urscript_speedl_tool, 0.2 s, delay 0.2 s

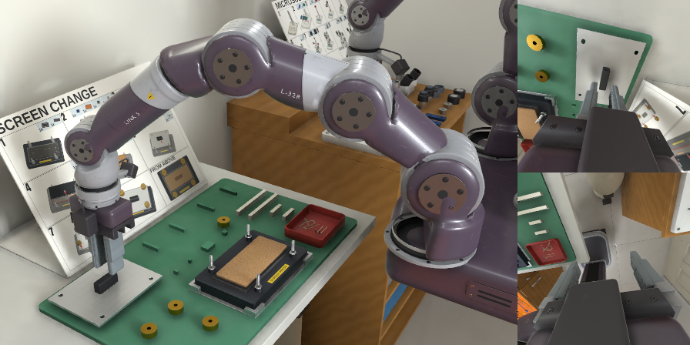R 215 505 1210, 0 100 0, 54 0 84, 94. L -248 615 842, 0 100 0, -85 0 53, 24. Base. Camera 682, 0 47 88, 100 -1 0

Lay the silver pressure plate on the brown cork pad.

speedl(in_tool([0.000, 0.000, 0.000, 0.00, 0.00, 0.00]), a=5) # right
rq_move(0) # right
speedl(in_tool([0.002, 0.001, 0.034, 0.00, 0.04, 0.00]), a=5) # left
rq_move(189) # left
set_base([0.000, 0.000, 0.00])
